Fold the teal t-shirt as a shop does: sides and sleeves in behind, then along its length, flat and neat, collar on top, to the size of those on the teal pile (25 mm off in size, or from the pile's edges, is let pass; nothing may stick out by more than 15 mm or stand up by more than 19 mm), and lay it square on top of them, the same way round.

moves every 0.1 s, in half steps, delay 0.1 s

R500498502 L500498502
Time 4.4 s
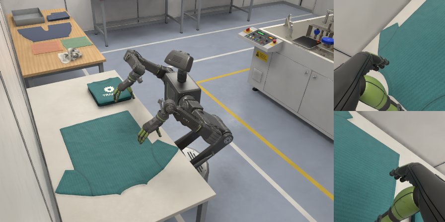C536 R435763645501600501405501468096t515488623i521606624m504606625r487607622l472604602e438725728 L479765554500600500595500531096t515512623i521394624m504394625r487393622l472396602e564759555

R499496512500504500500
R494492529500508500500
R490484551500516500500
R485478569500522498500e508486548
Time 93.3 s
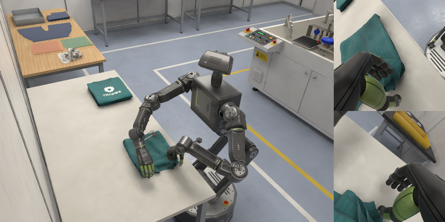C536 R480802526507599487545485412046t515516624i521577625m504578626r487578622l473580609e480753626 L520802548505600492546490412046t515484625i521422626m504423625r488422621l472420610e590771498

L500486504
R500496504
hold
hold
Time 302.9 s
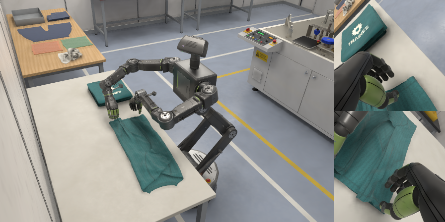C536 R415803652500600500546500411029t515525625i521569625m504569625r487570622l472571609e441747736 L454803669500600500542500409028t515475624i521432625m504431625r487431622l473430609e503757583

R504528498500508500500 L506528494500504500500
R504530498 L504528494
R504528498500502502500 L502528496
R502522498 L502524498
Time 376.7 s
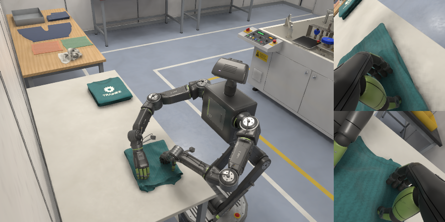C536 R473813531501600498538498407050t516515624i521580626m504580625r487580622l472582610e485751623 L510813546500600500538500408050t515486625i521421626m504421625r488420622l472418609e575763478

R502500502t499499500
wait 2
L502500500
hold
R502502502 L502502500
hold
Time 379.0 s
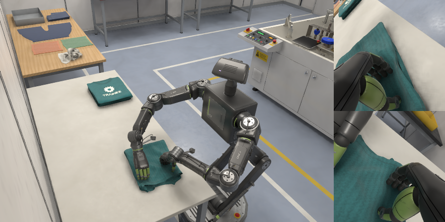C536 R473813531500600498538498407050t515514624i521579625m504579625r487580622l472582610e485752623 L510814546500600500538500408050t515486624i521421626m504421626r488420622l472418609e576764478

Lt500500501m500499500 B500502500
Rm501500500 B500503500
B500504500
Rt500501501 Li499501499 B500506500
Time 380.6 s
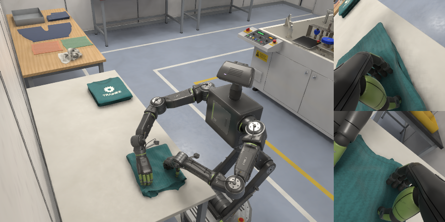C536 R478813521500600498538498407050t515514624i521579625m504579625r487580622l472582610e490752613 L515814536500600500538500408050t515486624i521421626m504421625r488420622l472418609e581764468

Li500500499 B500511500
B500511500
Li500499500 B500510500
Lt500501500i500499500 B500510500
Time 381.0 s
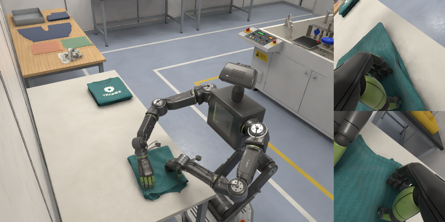C536 R480813517500600498538498407050t515514624i521579625m504579625r487580622l472582610e492752609 L517814532500600500538500408050t515486624i521421625m504421625r488420622l472418609e583764463

Lm499501500 B500509500
Rr501500500 Lt499500500 B500509500
B500509500
Rm500501500 Lm500501500 B500508500
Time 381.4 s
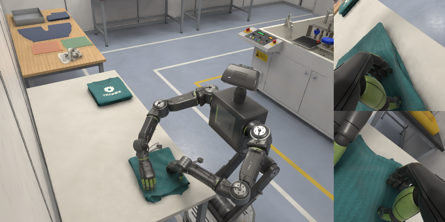C536 R482813513500600498538498407050t515514624i521579625m504579625r487580622l472582610e494752605 L519814528500600500538500408050t515486624i521421625m503421625r488420622l472418609e585764460

Rt500501501 B500507500
Lt500501500 B500507500
Li500500501 B500506500
Ri501501500r499500500 B500505500
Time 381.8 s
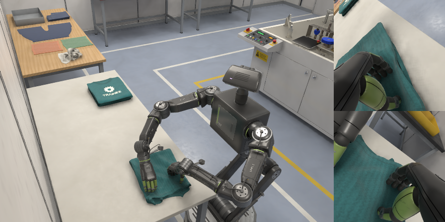C536 R484813510500600498538498407051t515514625i521579625m504580625r488580622l472582610e496752602 L521814525500600500538500408050t514486624i521421625m504421625r488420622l472418609e587764457

Lm501501500 B500504500
Rt500502499 Lt501501500 B500503500
B500502500
Ri500500499
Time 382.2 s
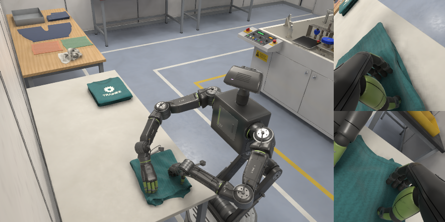C536 R485813508500600499538499407051t515514625i522580625m504580625r487580622l472582610e497752600 L522814524500600500538500408050t515486624i521420626m504421625r488420622l472418609e588764455

Li500500499m500501500 B500501500
hold
Rt501502500 B500502500
Ri499500501 B500503500
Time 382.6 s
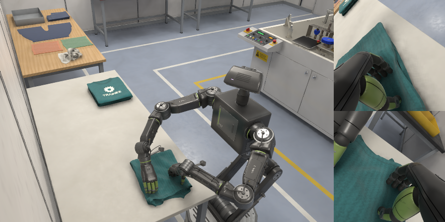C536 R485813508500600498538498407050t515514624i522580624m504579625r487580622l472582610e497752600 L522814523500600500538500408050t515486624i521420625m504421625r488420622l472418609e588764455

Li500501500 B500504500
B500504500
B500505500
B500506500
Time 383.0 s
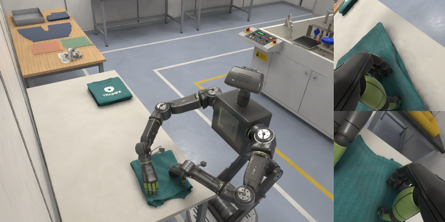C536 R486813507500600498538498407050t515514624i521579625m504580625r487580622l472582610e498752598 L522814522500600500538500408050t515486624i521421625m504421625r488420622l472418609e589764453

Lt500501500 B500507500
B500508500
B500508500
Ri501500500 Lm499501500 B500509500
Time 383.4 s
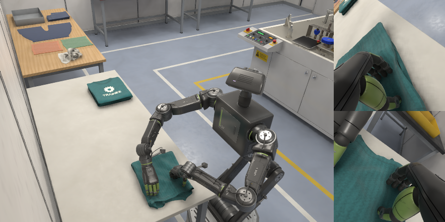C536 R487813504500600498538498407050t515514624i521579625m504580625r487580622l472582610e499752596 L524814519500600500538500408050t515486624i521421625m504421625r488420622l472418609e590764451

Li500501501 B500509500
B500510500
Rm500500501 B500510500
Rt500502501 B500511500
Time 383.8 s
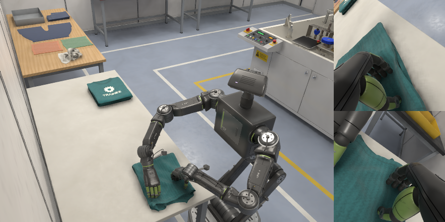C536 R489813500500600498538498407050t515514624i521579625m504580625r487580622l472582610e501752592 L526814516500600500538500408050t515486624i521421626m503421625r488420622l472418609e592764447

Lt499502501 B500511500
Lm501500501 B500511500
Rt500502500 Lm501500500 B500510500
Lt500501500i500500499 B499510500
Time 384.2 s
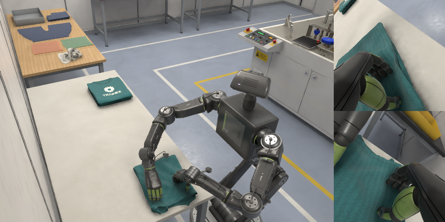C536 R491813496500600498538498407050t515514625i521579625m504579626r487580622l472582610e503752588 L528814511500600500538500408051t515486625i521421626m504421625r488420622l472418609e594764443

Rt500502499i499500500 B499510500
Rm500501500 B500510500
Lt500500499 B501510500
B500509500
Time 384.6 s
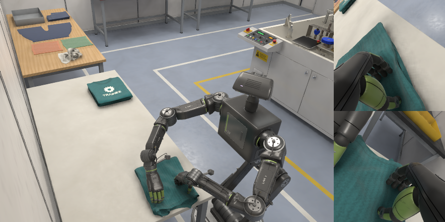C536 R493813492500600498538498407050t515514624i521579625m504579626r487580622l472582610e505752584 L530814508500600500538500408051t514486625i521421625m504421625r488420622l472418609e596764439

Ri500501500m500502500 B500508500
Lt501501500 B500508500
B500507500
Ri501500500 B500506500
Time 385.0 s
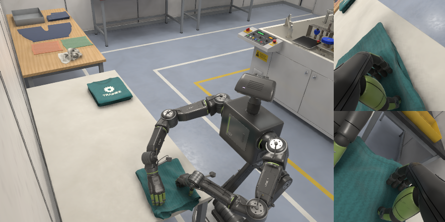C536 R495813489500600498538498407050t515514624i521579625m504580625r487580622l472582610e507752581 L532814504500600500538500408050t515486624i521420625m504421625r488420622l472418609e598764436

B500505500
Rt501502500 Li500501501 B500505500
B500504500
Rm499501499 Lm500500501 B500503500
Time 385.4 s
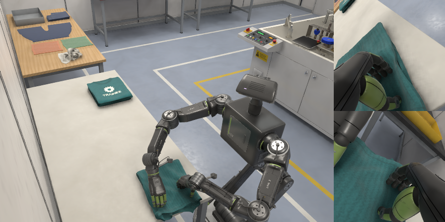C536 R496813487500600498538498407050t515514624i521579625m504580625r487580622l472582610e508752579 L533814502500600500538500408051t515486624i521420625m504421625r488420622l472418609e599764434

hold
hold
Lt500501501m499501500
Rm500500501
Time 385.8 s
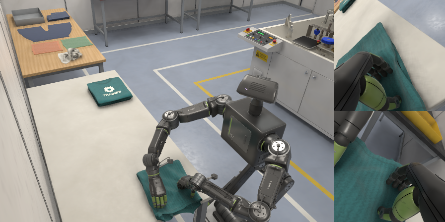C536 R497813486500600498538498407050t515514624i521579625m503580624r487580622l472582610e509752578 L533814501500600501538501408051t515486624i521420626m504420626r488420622l472418609e600764433

Rm501500501r501500500 Li500501499
Ri499500500 Lt499500500
Rt500501500
hold
Rr499500500 Lm501500500
Rm500500501 Lm501500499
hold
R502498500 L502498500500500500500
Ri501500500
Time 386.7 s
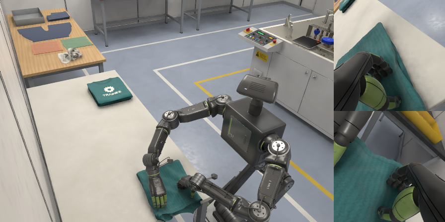C536 R496813486500600498538498407050t515515624i520579625m504580626r487580622l472582610e508752578 L533814501500600500538500408050t515486625i521421625m504421625r488420622l472418609e599764433

Lt500500499
R502500502
Li500501501m500500501
Rm500500499 Lt500501500
hold
Rt500500501
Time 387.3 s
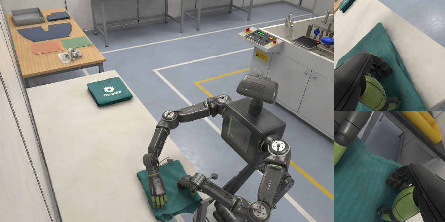C536 R496813486500600498538498407050t515515624i521579625m504579625r487580622l472582610e508752578 L533813501500600501538501408050t515486624i521421626m504420625r488420622l472418609e600764433

hold
Ri499500500
Li500501499
hold
R502500500i500500501 L502500500
R506502494t500500499 L504502496t500500501i501500500
R507502489 L507502489
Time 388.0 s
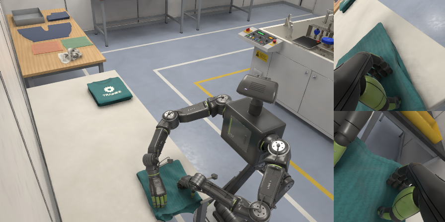C536 R497813486501600498538498407050t515514625i521579626m504579625r487580621l472582610e508752578 L534814501500600501538501408050t515486624i521422625m504420625r488420622l472418609e600764433

R509502487m500500501 L509502485m499501500
R509502487 L509502487i500499500
Rr501500500
Ri501501499 Lm500501500
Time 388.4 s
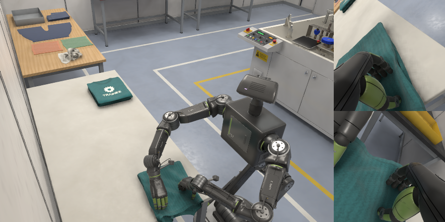C536 R498813483501600498538498407051t515513624i521579626m504579626r487580621l472582610e509752576 L535814499500600501538501408050t515485625i522421625m503420625r488420622l472418609e602764432

Rt501502500
Ri501502499m499500500
R502500500 Lt501501499i499500500
Ri500501500
Rm500501500
R502496500t500503500 L502496500
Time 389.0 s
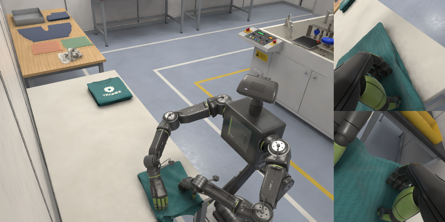C536 R498813483500600498538498407051t515513624i521580625m503579626r488580621l472582610e509752575 L535814499500600501538501408050t515485624i521421625m504420625r488420622l472418609e602764431

R502488500500498500500 L500486498498498500500t500501500m501501499
R504476498502496502500 L500474498498496500500
R504464496502496502500 L502464496500496500500
R505460492504496502500t500499500i500499500 L505460492504498502500m500499500
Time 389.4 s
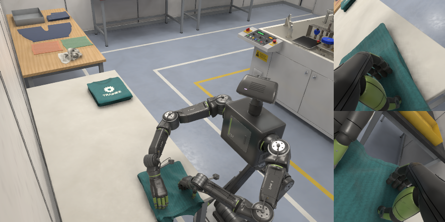C536 R498810483500600500540500408049t515516624i521580625m504580625r488580621l472582610e509750575 L535810498500600500540500408050t515486624i520421625m504421625r488420622l472418609e602762431

R507462483508498503500 L509462487508498505500t500500501i501500500
R508466475512500505500 L511468481510500505500
R508472471513500507500t500499500 L512474477510500505500t500499500
R506478473508500505500 L510478479508500503500m500500501
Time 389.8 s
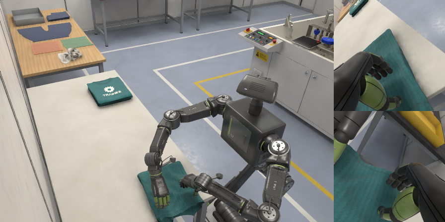C536 R499803479497600506541507409049t515515624i521579625m504580625r488580621l472582610e510744569 L536803494497600506541507409051t515486625i521421625m504421625r488420622l472418609e606760428

R504484480506500504500 L507484485506500504500
R503490490 L504492494504500502500
hold
hold
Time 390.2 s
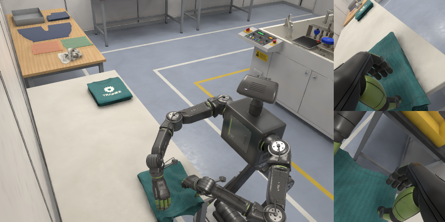C536 R500800474495599511541512409050t515515624i521579625m504580625r488580621l472582610e512741562 L537800491495599511541512409050t515485624i521421625m504421626r488420622l472418609e611760426

hold
L502498502
B500502500
B500509500
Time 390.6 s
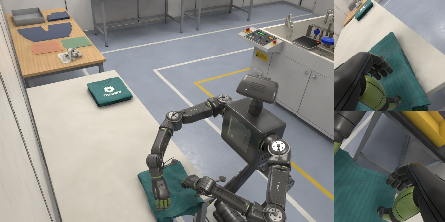C536 R500800475495599511541512409050t515515624i521579625m504580625r488580621l472582610e512741562 L537800491495599511541512409050t515485624i521421625m504421626r488420622l472418609e611760426

B500522500
B500535501
B500545501
B500550501
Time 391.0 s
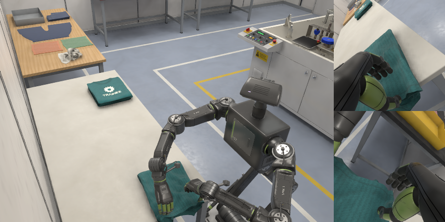C536 R504800465495599510541511409050t515515624i521579625m504580625r488580621l472582610e516741554 L542800482495599510541511409050t515485624i521421625m504421626r488420622l472418609e615760419

B500551501
B500548501
B500541500
B500530500
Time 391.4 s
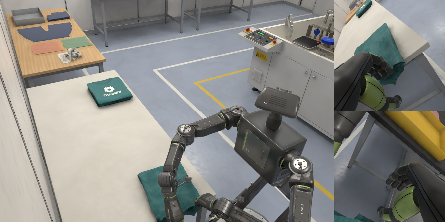C536 R516800444494599511541512410050t515515624i521579625m504580625r488580621l472582610e527741534 L553800461495599511541512410050t515485624i521421625m504421626r488420622l472418609e626760399

B500516500
hold
hold
hold
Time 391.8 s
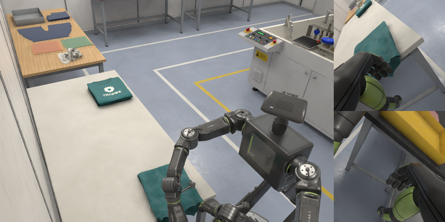C536 R518800440494599511541512409050t515515624i521579625m504580625r488580621l472582610e530741527 L556800457495599511541512410050t515485624i521421625m504421626r488420622l472418609e629760392

hold
hold
hold
hold
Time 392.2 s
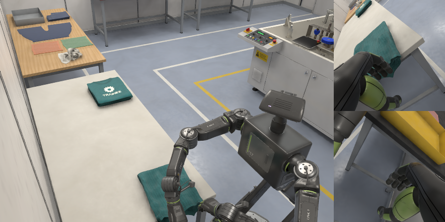C536 R518800440495599511541512410050t515515624i521579625m504580625r488580621l472582610e530741527 L556800457495599511541512410050t515485624i521421625m504421626r488420622l472418609e630760392

hold
hold
hold
R502500502504498506500t500493500i500507500m500507500r499507500l501503500 L502500504504498506500t500507500i500493500m500493500r500493500l500493500
